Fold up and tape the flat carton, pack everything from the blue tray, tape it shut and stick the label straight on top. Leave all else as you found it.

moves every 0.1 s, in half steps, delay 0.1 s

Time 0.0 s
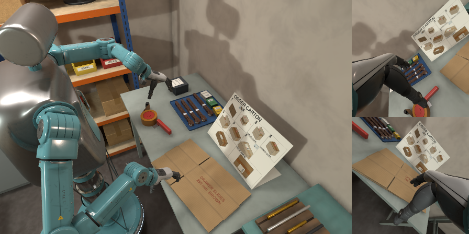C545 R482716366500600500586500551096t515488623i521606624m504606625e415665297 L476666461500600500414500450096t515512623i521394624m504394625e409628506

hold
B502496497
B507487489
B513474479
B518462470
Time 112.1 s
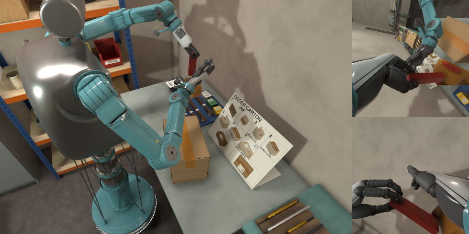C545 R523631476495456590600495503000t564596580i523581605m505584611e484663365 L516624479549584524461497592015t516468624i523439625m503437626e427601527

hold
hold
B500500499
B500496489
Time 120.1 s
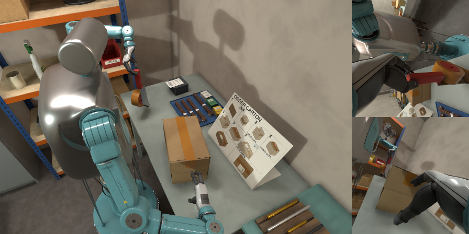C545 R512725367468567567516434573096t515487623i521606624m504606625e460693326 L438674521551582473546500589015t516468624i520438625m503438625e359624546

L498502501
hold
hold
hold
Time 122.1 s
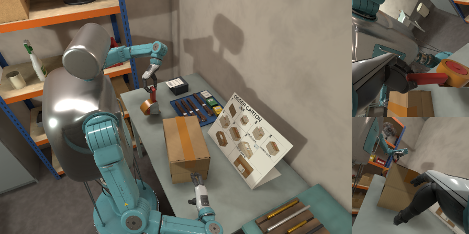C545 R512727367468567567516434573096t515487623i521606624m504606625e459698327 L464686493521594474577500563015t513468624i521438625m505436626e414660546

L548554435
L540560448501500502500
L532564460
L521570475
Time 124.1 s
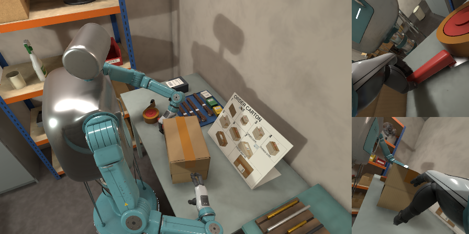C545 R512727367468567567516434573096t515487623i521606624m504606625e459698327 L479745472508599489579500561016t514470624i521440624m504437626e436682519

hold
hold
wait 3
L500502500
hold
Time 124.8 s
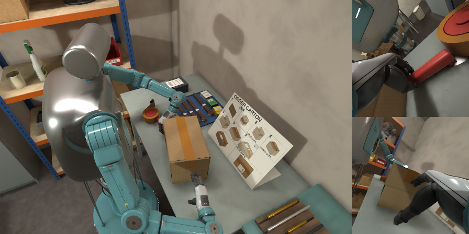C545 R512727367468567567516434573096t515487623i521606624m504606625e459698327 L479745472508599489579500561016t515470624i524441624m504437626e436682519

L500500500
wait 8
Lt508462482m501517491
Lt507466486i496518493m501515493
Lt503485496i498507498m500506498
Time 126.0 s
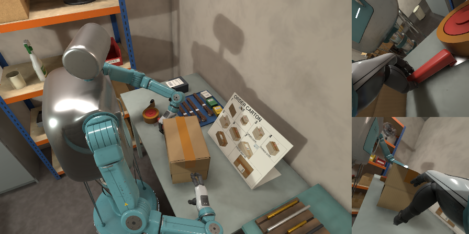C545 R512727367468567567516434573096t515487623i521606624m504606625e459698327 L479745472508599489579500561016t516470624i524441624m505437625e436683519

Lt499500500i501500500m499500500
Lt500501500i501499500m499499500
Li501498500m500498500
Lt500501499i500498500m500497500
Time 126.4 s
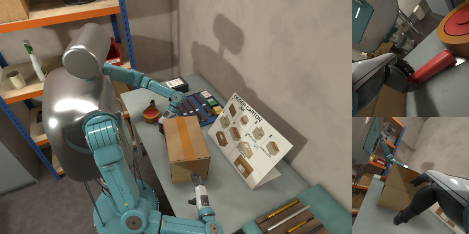C545 R512727367468567567516434573096t515487623i521606624m504606625e459698327 L479745472508599489579500561020t515473625i524439625m504436626e436683519

Lt500503499i500495500m500495500
Lt500509499i499489500m500491499
Lt500510500i498487501m500490500
Lt500507501m500493500
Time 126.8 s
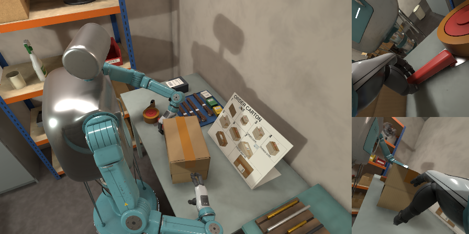C545 R512727367468567567516434573096t515487623i521606624m504606625e459698327 L479745472508599489579500561034t515479624i524431625m504429625e436683519

Lt500503500i498495500m500497500
hold
L500498500t500499500
L499476503
L498448505
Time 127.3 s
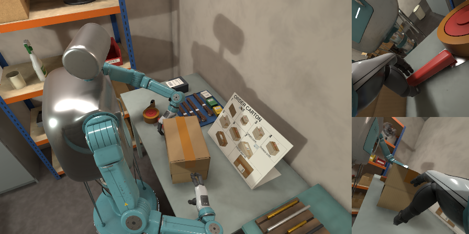C545 R512727367468567567516434573096t515487623i521606624m504606625e459698327 L479745472508599489579500561044t515483624i522424625m504424625e436683519

L497432508
L495432508
L497454508
L499480503
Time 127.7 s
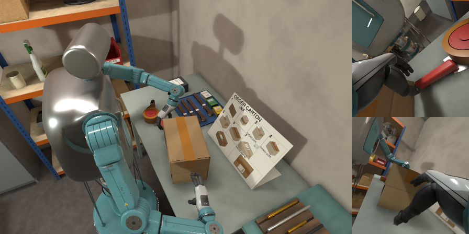C545 R512727367468567567516434573096t515487623i521606624m504606625e459698327 L479733473509599489579500561043t515482624i521424625m504424625e435679524

hold
hold
hold
hold
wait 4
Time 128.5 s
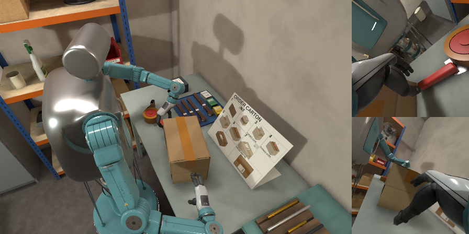C545 R512727367468567567516434573096t515487623i521606624m504606625e459698327 L479730473508599489579500561043t515482625i521424625m504424625e435678524

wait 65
R501504504497504499500t500509502i500497501m500496500 L529510521508482505500t500503500i500497500m500497500
R502506506496508500500t500514502i500492501m500491500 L561520541517464511500t500509500i500492500m500492500
R503508507496508500500t500515501i500489501m500487500 L574522543513450518500t500513500i500488500m500487500
R503508507497508499500t500505500i500488500m500488500 L570520531506444521500m500490500
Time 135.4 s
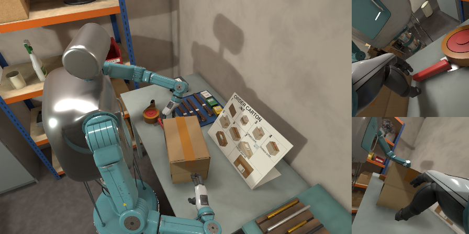C545 R512728368471568567518436574087t515498625i521599626m504600625e458698327 L486733479504600497568500574054t515488625i522419625m504419625e438677522

R501510508497506499500t500504500i500496500m500494501 L557516521496442523500
R500512506i500496500m500496500 L544512513486442525500
R499512503500502500500t500507500i500498500m500499500 L530508506478444526500
R498512501t500501500i500499500m500499500 L520504501472446523500
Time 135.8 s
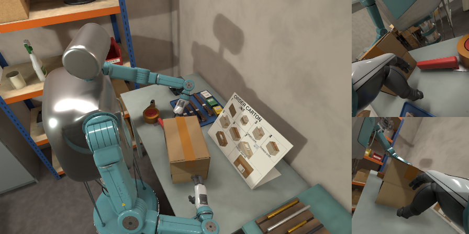C545 R512730369473570567520437575072t515504625i521591626m504590625e456699327 L497736483487599489531514594069t515496625i522411625m504411625e446676514

R495510504502498499500t500504500i500498500m500498500 L510500498465450522500
R495506508503496501500t500498500i500499500m500499500 L501496497461452521500
R495504510503494501500 L493494494458456520500
R495502508503494501500 L486494492455458517500
